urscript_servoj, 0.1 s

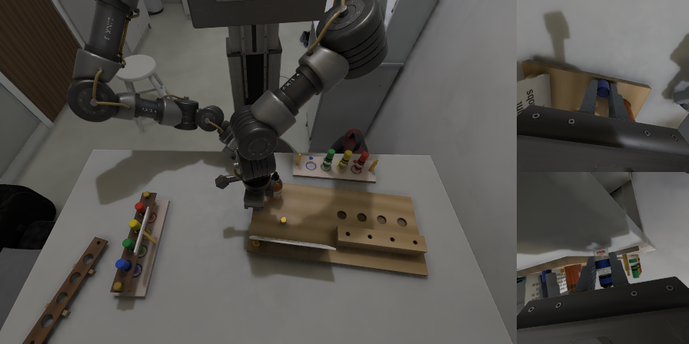R joints 46 31 -124 112 36 -33 43, 365 -18 25, 47 70 -53, -83 55 0, 23. L joints 81 -16 -125 58 -58 9 -115, 518 -48 36, 0 0 -100, -97 24 0, 19. Torso joints 789. Base. Camera 819 -66 666, -54 4 -84, 10 100 -1
servoj([0.8106, 0.5355, -2.1611, 1.9525, 0.6219, -0.5727, 0.7452]) # right
rq_move(202) # right
servoj([1.4102, -0.2754, -2.1780, 1.0083, -1.0070, 0.1507, -2.0039]) # left
rq_move(211) # left
set_torso([0.789])
set_base([0.000, 0.000, 0.0000])

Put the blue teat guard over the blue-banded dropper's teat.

rq_move(255) # right
servoj([1.4412, -0.2634, -2.1566, 1.0499, -1.0242, 0.1500, -1.9860]) # left
rq_move(255) # left
set_base([0.000, 0.000, -0.0004])
